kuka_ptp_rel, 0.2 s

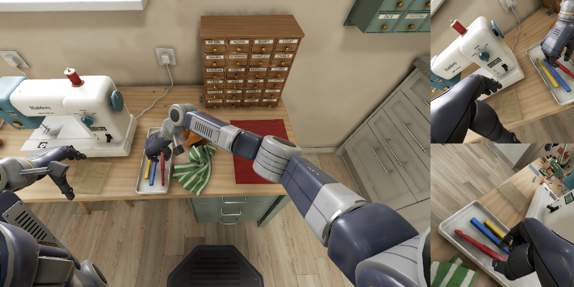R joints -19 60 -63 36 84 -59 -62, 471 207 272, 0 0 -100, -19 98 0, 10, tips 15 29 124, 15 64 125, 6 44 74, -10 40 66, -21 39 59. L joints 85 19 -38 131 34 -109 -14, 330 380 430, 0 0 -100, -98 -17 0, 96, tips 15 12 123, 21 -106 124, 4 -106 125, -13 -107 122, -28 -104 102. Torso joints 585. Base. Head 0 55. Camera 105 2 903, 57 0 -82, 0 -100 0

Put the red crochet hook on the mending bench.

R: PTP_REL {A1 -0.32, A2 -0.18, A3 0.19, A4 -0.69, A5 0.11, A6 0.27, A7 -0.59}
R: GRIP(10.7)
